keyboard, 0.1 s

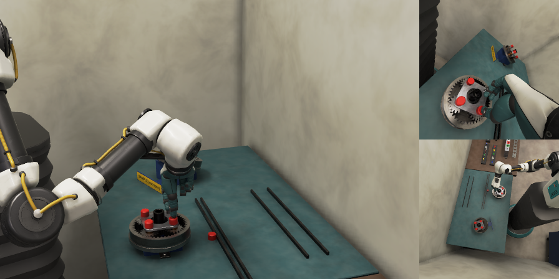R -92 547 1095, 1 100 -1, -17 1 99, 21, tips 15 29 124, 24 64 125, 6 65 125, -10 41 66, -22 39 60. Base. Camera 1491, 0 33 94, 100 1 0

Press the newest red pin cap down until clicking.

> f2
